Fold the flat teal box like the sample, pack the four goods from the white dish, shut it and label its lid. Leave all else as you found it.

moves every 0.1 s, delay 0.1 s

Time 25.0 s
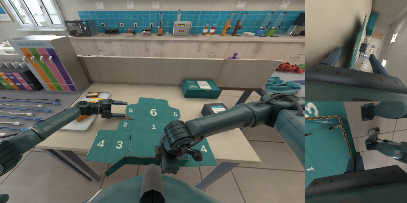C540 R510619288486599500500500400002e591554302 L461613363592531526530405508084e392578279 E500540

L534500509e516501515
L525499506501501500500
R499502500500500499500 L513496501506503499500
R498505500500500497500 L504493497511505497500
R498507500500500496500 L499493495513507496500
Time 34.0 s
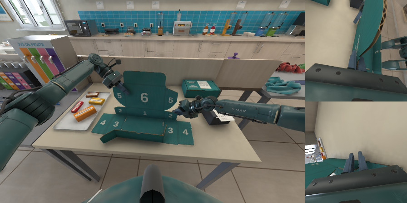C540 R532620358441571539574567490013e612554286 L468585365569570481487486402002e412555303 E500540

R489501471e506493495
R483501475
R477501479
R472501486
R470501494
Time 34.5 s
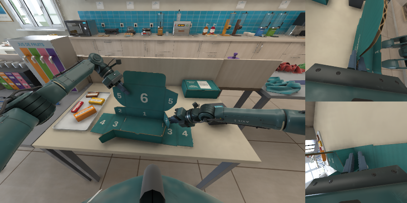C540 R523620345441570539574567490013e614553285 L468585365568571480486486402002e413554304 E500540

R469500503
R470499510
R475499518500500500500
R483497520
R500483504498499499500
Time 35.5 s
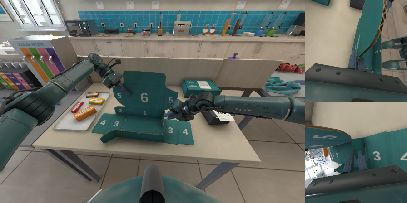C540 R521607341443576531577562489013e613547287 L468585365569570482487486402002e412555303 E500540

R548495475495496497500e529493462
R548498476495496496500e526496461
R549502477495497496500e523498460
R549506479496497497500
R549511480495497497500
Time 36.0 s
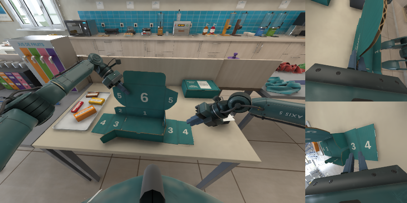C540 R550606327447582521582556489013e629543262 L468585365569570481487486402002e412555303 E500540

R545512483495497497500
R528508490497498498500
hold
hold
R500500500
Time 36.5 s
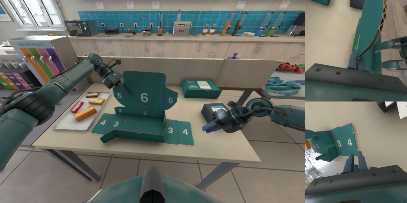C540 R562609322448584516584553489013e632544254 L468585365569570481487486402002e412555303 E500540

hold
R500500500
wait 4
R500499499
hold
hold
hold
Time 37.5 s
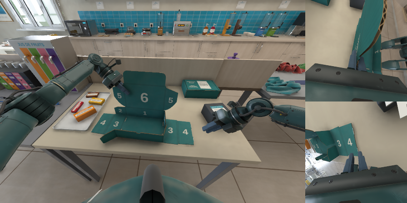C540 R562609322449584516584553489013e632544254 L468585365569570481487486402002e412555303 E500540

R494507497 L494497501500500497500
R489514495 L489494501499500493500
R490518497 L487493502499500491500
R494519500 L488493502499501491500
R495517501 L493495501
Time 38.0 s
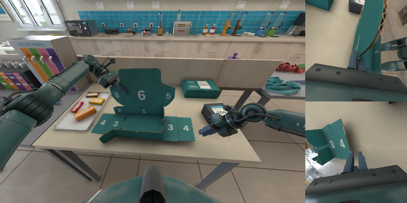C540 R559615321449584516584553489013e632545256 L463583366575563481486486402002e411555303 E500540

R492513501 L498498500500500498500
R485507502
R479500503e494497517 L501501500
R482494502e495495513 L506503500501500502500
R489490501e497499506 L511505499501500506500
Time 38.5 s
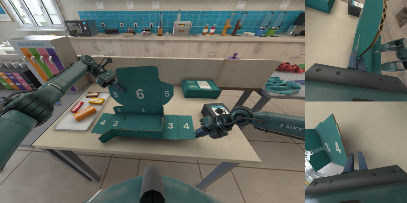C540 R551619322449584515584553489013e629546262 L462582366576562480485486402002e411555303 E500540

R491488501e498497505 L515506498501500506500
R492488501e499497503 L514508498501499506500
R495491501 L508506499
L503502499
R500500500 L501501500500500500500
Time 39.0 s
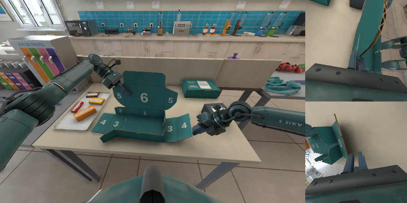C540 R548614322449584516584553489013e628545265 L468585365569570481487487402002e412555303 E500540

hold
hold
R495489501504502502540 L500499500
R489478502507505504540
R481475503509506503540
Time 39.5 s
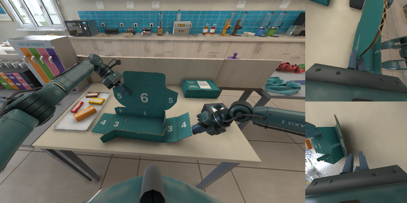C540 R545609323447582522582556489026e629544263 L468585365569569481487486402002e412555303 E500540

R474478505510506500536
R470485512509506499500
R468491519509507499500
R466496522509507499500
R465499523509507499500
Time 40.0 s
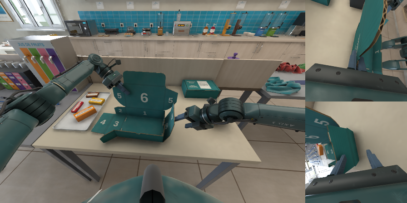C540 R531602329451577540581557489062e625544272 L468585365569570482487487402002e412555303 E500540

R468501523509507499500
R473505521508506499500e476510528
R477511514506505499500
R480517507504503498500
R486519504502502496500
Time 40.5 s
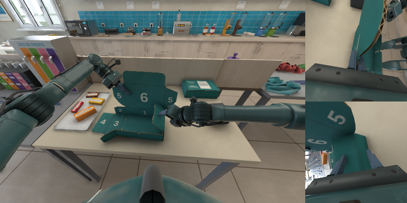C540 R514606339458572555582556489062e609551290 L467585366569570482488487402002e412555303 E500540

R492519502500501493500
R497519500499500488500
R499519499497500484500
R501517500497500481500
R502514500497500481500
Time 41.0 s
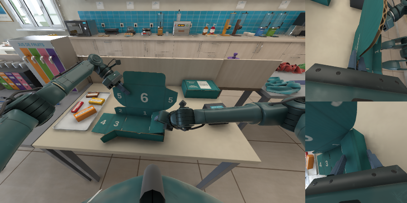C540 R512615339473579554591539488062e600553297 L468585365569570482487487402002e412555303 E500540

R503514499497500481500
R504513499497500481500
R504511499497501482500
R504508499498501484500
R503504499499500490500
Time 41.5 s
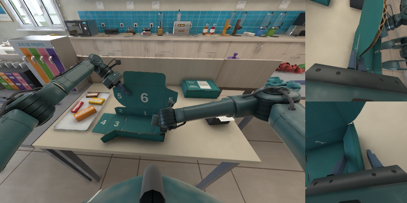C540 R513621339502586550599506487062e585551305 L468585365569570482487487402002e412555303 E500540

hold
hold
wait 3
R500501500500500500460
R500501500500500500460
R500500500499500500460
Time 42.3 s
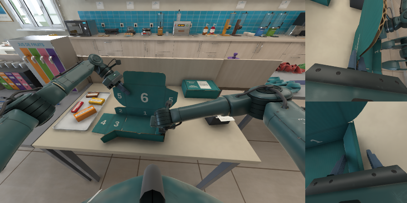C540 R514622339507586550599500487059e581550306 L468585365569570481487486402002e412555303 E500540

R501500500499500500460
R501499500500500500460
R500499500501500500490
R499499501501500500490
R499499501500500499490
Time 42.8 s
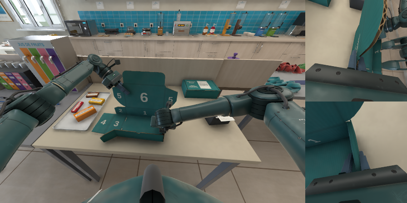C540 R514622339506587550599500487021e582550306 L467585365570569481487487402002e412555303 E500540

R499499500500500499490
R498498501500500500492
R498498501500500500493
R498498501500500500493
R497498501501500500495
